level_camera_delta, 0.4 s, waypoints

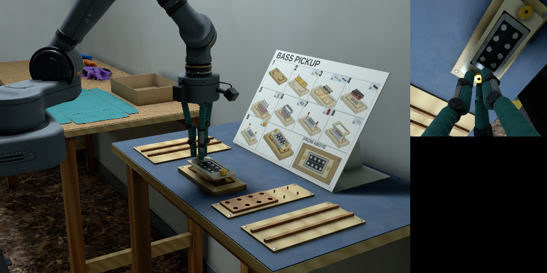R -17 438 1226, 0 100 0, 25 0 -97, 15. Base. Camera 493, 0 31 95, 100 1 0

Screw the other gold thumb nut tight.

R500499500500505500498 B500500500
